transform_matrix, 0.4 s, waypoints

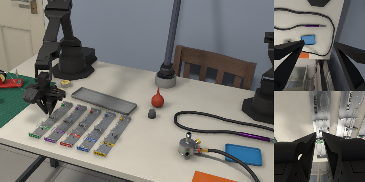R 496 -331 44, 0 0 -100, 1 100 0, 13. L 301 473 321, -3 7 -100, -3 100 7, 66. Camera 1476 369 807, -82 -29 -49, -35 94 4
right matrix: -1.000 0.005 0.004 0.496 0.005 1.000 -0.003 -0.331 -0.004 -0.003 -1.000 0.044; gripper: 0.013
left matrix: -0.999 -0.028 -0.026 0.301 -0.029 0.997 0.070 0.473 0.024 0.071 -0.997 0.321; gripper: 0.066

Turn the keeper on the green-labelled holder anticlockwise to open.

right matrix: -1.000 0.005 -0.002 0.497 0.005 1.000 -0.003 -0.332 0.002 -0.003 -1.000 0.032
left matrix: -0.999 -0.029 -0.026 0.301 -0.031 0.997 0.070 0.473 0.024 0.071 -0.997 0.321
